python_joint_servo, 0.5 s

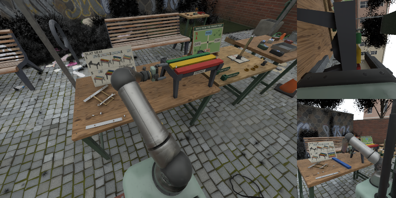R joints -19 56 -36 87 -72 66 44, 627 -272 197, 0 -100 0, 0 0 100, 110. Torso joints 390. Camera 5 121 680, 62 -25 -75, -37 -93 0
arm.servo_j([-0.324, 0.983, -0.633, 1.517, -1.249, 1.153, 0.771])
arm.gripper.move(0.110)
torso.move(0.390)

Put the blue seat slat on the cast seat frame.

arm.servo_j([-0.299, 0.988, -0.641, 1.507, -1.260, 1.127, 0.773])
